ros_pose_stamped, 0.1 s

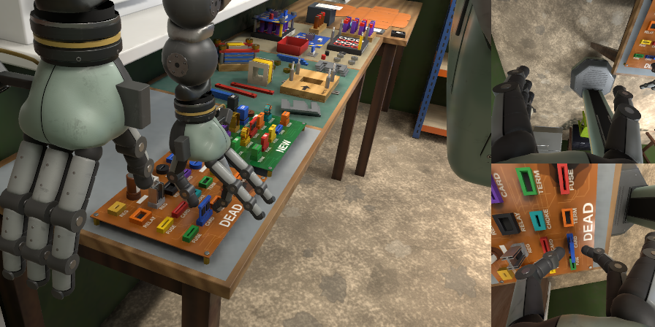R 425 -21 39, -14 0 -99, -99 3 14, 26, tips 0 -22 145, 23 102 129, 0 21 146, -23 102 129. L 399 270 216, 0 0 -100, 0 -100 0, 126, tips 0 76 145, 23 -74 147, 0 -74 147, -23 -74 147. Base. Camera 179 535 471, 27 -82 -51, -93 -36 8
right_pose: {position: {x: 0.4252, y: -0.0212, z: 0.0385}, orientation: {x: 0.695, y: -0.716, z: -0.048, w: 0.049}}
right_gripper: {position: 0.0256}
right_thumb: {thumb_x: 0.0000, thumb_y: -0.0224, thumb_z: 0.1449}
right_index: {index_x: 0.0230, index_y: 0.1023, index_z: 0.1292}
right_middle: {middle_x: 0.0000, middle_y: 0.0209, middle_z: 0.1463}
right_ring: {ring_x: -0.0230, ring_y: 0.1025, ring_z: 0.1291}
left_pose: {position: {x: 0.3990, y: 0.2701, z: 0.2157}, orientation: {x: 1.000, y: 0.000, z: -0.001, w: 0.000}}
left_gripper: {position: 0.1261}
left_thumb: {thumb_x: 0.0000, thumb_y: 0.0757, thumb_z: 0.1449}
left_index: {index_x: 0.0230, index_y: -0.0740, index_z: 0.1466}
left_middle: {middle_x: 0.0000, middle_y: -0.0740, middle_z: 0.1466}
left_ring: {ring_x: -0.0230, ring_y: -0.0740, ring_z: 0.1466}
base: {forward: 0.0000, left: 0.0000, turn_left: 0.000}

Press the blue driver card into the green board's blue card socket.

right_pose: {position: {x: 0.4244, y: -0.0217, z: 0.0369}, orientation: {x: 0.695, y: -0.716, z: -0.050, w: 0.045}}
right_gripper: {position: 0.0167}
right_thumb: {thumb_x: 0.0000, thumb_y: -0.0173, thumb_z: 0.1449}
right_index: {index_x: 0.0230, index_y: 0.1020, index_z: 0.1296}
right_middle: {middle_x: 0.0000, middle_y: 0.0174, middle_z: 0.1463}
right_ring: {ring_x: -0.0230, ring_y: 0.1025, ring_z: 0.1290}
left_pose: {position: {x: 0.3990, y: 0.2699, z: 0.2157}, orientation: {x: 1.000, y: 0.000, z: -0.001, w: 0.000}}
